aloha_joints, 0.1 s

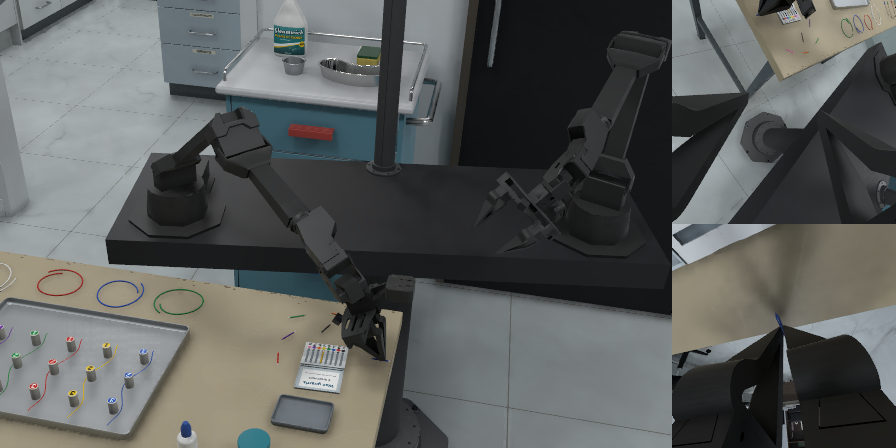R joints 42 50 61 22 48 -50, 492 -13 23, 10 46 -88, -98 18 -2, 2. L joints 33 -11 131 56 36 125, 312 185 170, 17 -70 -70, -78 -53 34, 66. Camera 1564 -88 953, -85 -1 -52, -3 100 3
[0.579, -0.185, 2.294, 0.975, 0.635, 2.185, 1.00, 0.724, 0.868, 1.061, 0.376, 0.842, -0.874, 0.03]

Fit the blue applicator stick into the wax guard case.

[0.579, -0.185, 2.294, 0.975, 0.635, 2.185, 1.00, 0.738, 0.812, 1.116, 0.313, 0.792, -0.704, 0.00]
